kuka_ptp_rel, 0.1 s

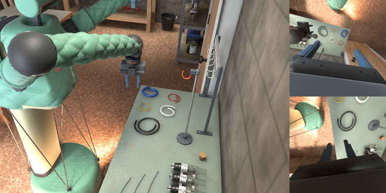R joints 135 38 -122 127 -63 70 -23, 569 -100 293, 0 -1 -100, 99 13 0, 39. L joints 120 40 -70 110 -51 115 -96, 529 123 615, 0 0 -100, 0 100 0, 110. Torso joints 662. Camera 807 -1050 973, -15 78 -61, 98 21 3

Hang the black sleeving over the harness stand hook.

R: PTP_REL {A1 -0.58, A2 -1.71, A3 -0.81, A4 -0.09, A5 -0.75, A6 -1.60, A7 5.14}
R: GRIP(34.0)
